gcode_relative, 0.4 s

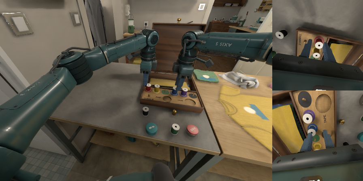R 565 -99 99, 0 1 -100, -100 -2 0, 33. L 578 63 98, 1 1 -100, 100 -1 1, 34. Base. Head 12 38. Camera 114 18 394, 77 16 -61, 21 -98 0

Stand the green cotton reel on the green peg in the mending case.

T1 G91 G1 X-49.4 Y1.8 Z1.4 A-0.1 B0.1 C3.4 S35.5
T2 G91 G1 X-23.6 Y41.4 Z11.8 A0.0 B-0.2 C0.0 S38.0
